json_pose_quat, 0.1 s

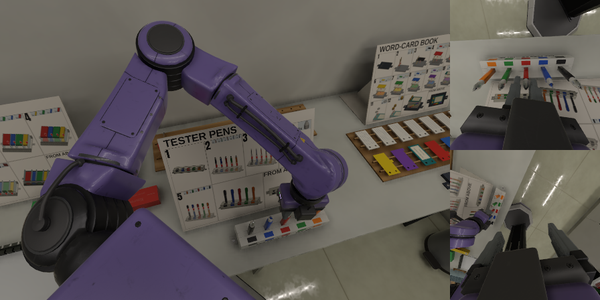R 380 -188 416, 0 0 -100, 0 -100 0, 94. L 367 22 128, 1 0 -100, -62 79 -1, 21. Base. Head 36 54. Camera 109 43 670, 48 35 -81, 59 -81 0
{"right": {"position": [0.380, -0.188, 0.416], "rotation": [0.001, -1.000, -0.001, 0.000], "gripper": 0.094}, "left": {"position": [0.367, 0.022, 0.128], "rotation": [0.002, -0.326, 0.945, -0.003], "gripper": 0.021}, "base": [0.000, 0.000, 0.000], "head": [0.629, 0.943]}

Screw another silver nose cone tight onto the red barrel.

{"left": {"position": [0.367, 0.023, 0.128], "rotation": [0.003, -0.408, 0.913, -0.003]}, "head": [0.626, 0.941]}
